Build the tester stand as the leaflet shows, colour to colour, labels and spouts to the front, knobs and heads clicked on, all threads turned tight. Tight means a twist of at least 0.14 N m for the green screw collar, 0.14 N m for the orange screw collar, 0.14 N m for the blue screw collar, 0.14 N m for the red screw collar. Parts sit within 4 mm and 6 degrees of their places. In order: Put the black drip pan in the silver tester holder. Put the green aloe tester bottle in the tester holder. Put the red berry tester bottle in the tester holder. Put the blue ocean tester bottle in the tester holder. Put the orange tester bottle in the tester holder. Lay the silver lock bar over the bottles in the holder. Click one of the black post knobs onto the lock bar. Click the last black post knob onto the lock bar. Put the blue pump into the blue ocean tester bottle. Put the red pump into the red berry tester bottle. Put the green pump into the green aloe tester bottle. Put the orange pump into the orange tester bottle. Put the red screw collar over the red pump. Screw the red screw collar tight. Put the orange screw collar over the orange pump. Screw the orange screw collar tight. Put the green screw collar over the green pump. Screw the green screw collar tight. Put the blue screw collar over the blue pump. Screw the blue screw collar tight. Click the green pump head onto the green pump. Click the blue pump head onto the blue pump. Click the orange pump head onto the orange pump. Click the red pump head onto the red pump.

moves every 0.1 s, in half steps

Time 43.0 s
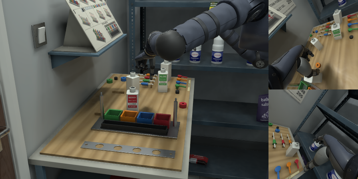C521 R582582669477591536450458576096t515488623i521606624m504606625r487607622l472604602e670596621 L519600580501600508547507412034t515487624i515420625m506456574r490460566l479461560e530543472

L536490601499472502500
L537494599497472501500
L540496599496470499500
L540498599496470499500
L540502599496468499500
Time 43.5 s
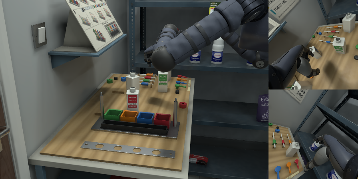C521 R582582669477591536450458576096t515488623i521606624m504606625r487607622l472604602e670596621 L529598608499600505570504429034t515487624i515420625m506456574r490460566l478461560e529563505

L540506599497468501500
L541508597497466501500
L541510597496464499500e545510634
L540512594496466499500
L538514588497466501500
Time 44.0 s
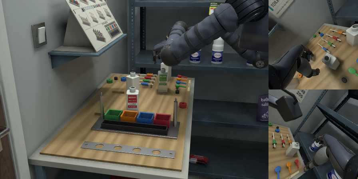C521 R582582669477591536450458576096t515488623i521606624m504606625r487607622l472604602e670596621 L540601634499600501590501455034t515487624i515420625m506456574r490460566l478461560e541568542

L529522565498472499500
L517526540498482499500
L506520516500492500500
L502508504
hold
